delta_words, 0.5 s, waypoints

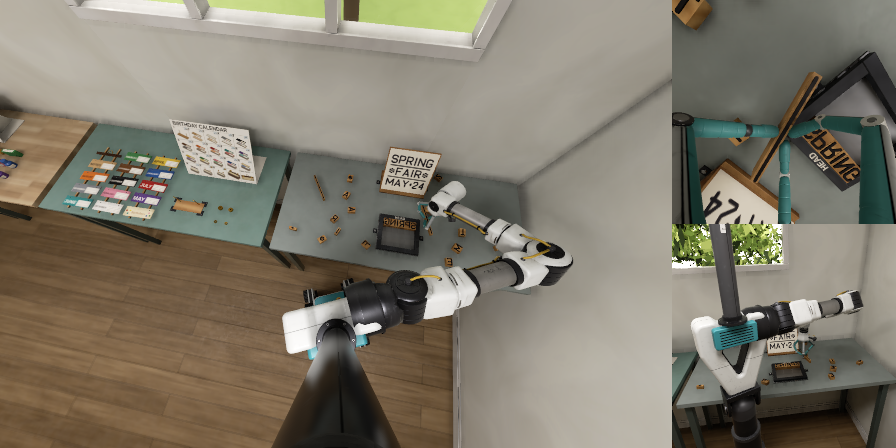R 446 1071 434, -2 100 0, -99 -2 -14, 13, tips 0 -14 167, 11 7 166, -10 7 166. Base. Camera 1123, -1 93 36, 100 1 0

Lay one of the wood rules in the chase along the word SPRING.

R left 100 down 8 near 41 ccw 54 tipleft 1 close 13t500504498i500497499m501497499 B500501501
